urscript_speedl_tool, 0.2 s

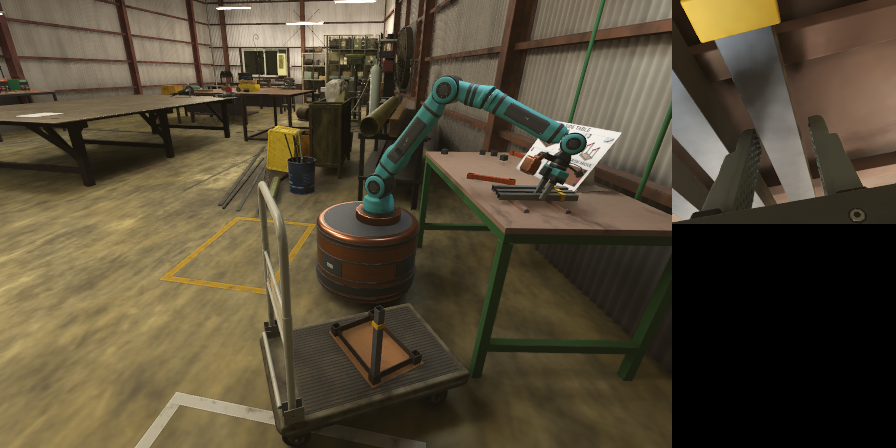R 846 459 1354, -34 94 1, -2 0 -100, 38. Base. Camera 1214, 0 40 91, 100 -1 0

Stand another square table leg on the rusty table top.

speedl(in_tool([0.009, -0.003, 0.026, 0.00, 0.00, 0.00]), a=5)
rq_move(168)
set_base([0.000, 0.000, 0.00])
